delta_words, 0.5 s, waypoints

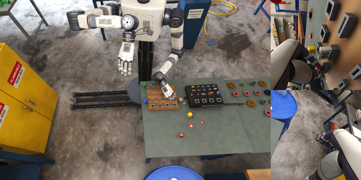R -51 639 527, 0 100 0, -22 0 -98, 96, tips 15 -12 123, 21 106 124, 4 106 125, -13 107 122, -28 104 102. L 270 1098 565, 70 71 -4, -4 10 99, 0, tips 15 -40 125, 16 -55 125, 7 -45 63, -10 -43 56, -22 -42 51. Base. Camera 2019, -3 86 50, 100 4 0

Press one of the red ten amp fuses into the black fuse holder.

R near 1 L down 4t500501500i500499500m500501501r500501500l500500500
